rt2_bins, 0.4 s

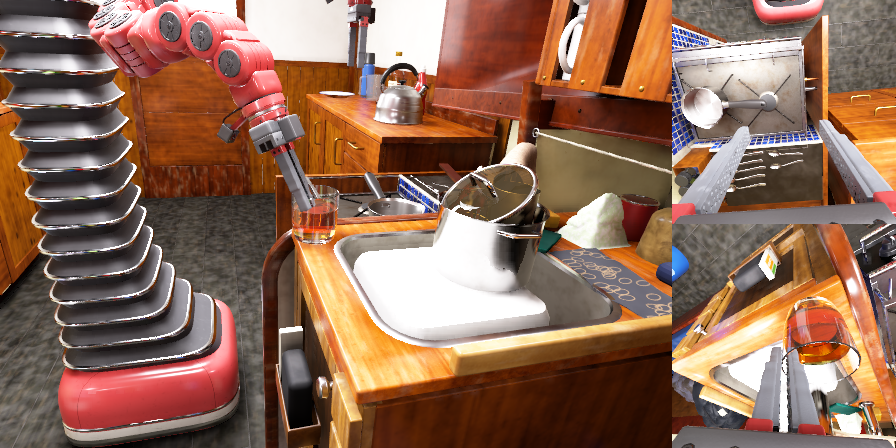R 375 -602 899, 37 -28 -88, 60 80 0, 5. L 610 -73 1102, 0 0 -100, 0 100 0, 80. Camera 249 -1230 1131, 25 89 -39, 97 -25 5

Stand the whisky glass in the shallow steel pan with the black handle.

0 139 139 161 128 128 128 255 128 128 128 128 128 128 0
